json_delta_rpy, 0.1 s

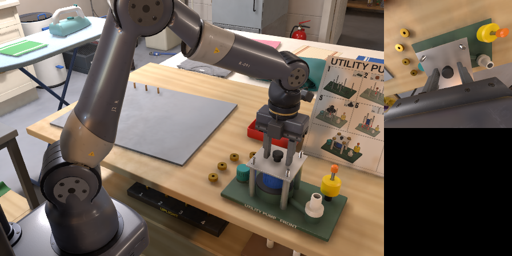R 415 -312 128, 0 0 -100, -3 -100 0, 46. Base. Camera -275 -528 651, 70 47 -53, 54 -84 -4

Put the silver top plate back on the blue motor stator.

{"arm": {"position": {"x": 0.4, "y": -0.3, "z": 6.6}}}
